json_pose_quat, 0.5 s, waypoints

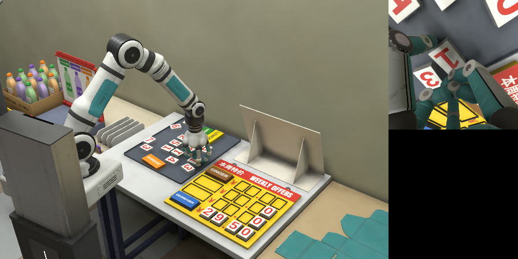R 513 -202 27, 0 0 -100, -19 -98 0, 52, tips 0 -49 147, -14 4 118, 15 21 147, -16 22 147, 20 7 91. Base. Camera -870 -1069 1173, 72 45 -52, 51 -86 -4
{"arm": {"position": [0.513, -0.202, 0.027], "rotation": [0.000, 0.996, -0.094, -0.002], "gripper": 0.052, "thumb": [0.000, -0.049, 0.147], "index": [-0.014, 0.004, 0.118], "middle": [0.015, 0.021, 0.147], "ring": [-0.016, 0.022, 0.147], "little": [0.020, 0.007, 0.091]}, "base": [0.000, 0.000, 0.000]}

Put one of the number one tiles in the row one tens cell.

{"arm": {"position": [0.513, -0.202, 0.021], "gripper": 0.042, "thumb": [0.000, -0.045, 0.147], "index": [-0.017, 0.006, 0.113], "middle": [0.011, 0.016, 0.147], "ring": [-0.012, 0.017, 0.147], "little": [0.020, 0.007, 0.093]}, "base": [0.000, 0.000, -0.001]}
